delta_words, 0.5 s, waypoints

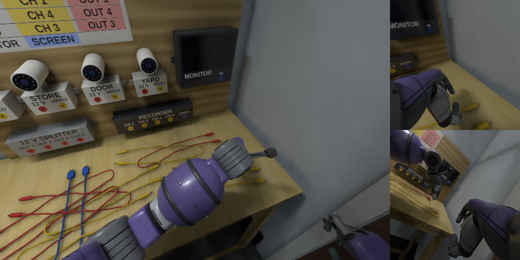R 300 433 109, -5 82 57, -7 -57 82, 18, tips 17 24 106, 17 70 108, 6 43 75, -10 40 66. L 168 450 340, 45 89 8, 11 3 -99, 13, tips 17 -27 106, 17 -66 108, 6 -43 74, -10 -40 66. Base. Head 0 43. Camera 514, 0 68 74, 100 0 0

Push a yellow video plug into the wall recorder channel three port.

R right 0 tipaway 0t500499499i499500500m500501500r500499500 L right 14 down 21 away 3 tipnear 2 ccw 1t500500500i500499501m500500500r500500500 B500500500
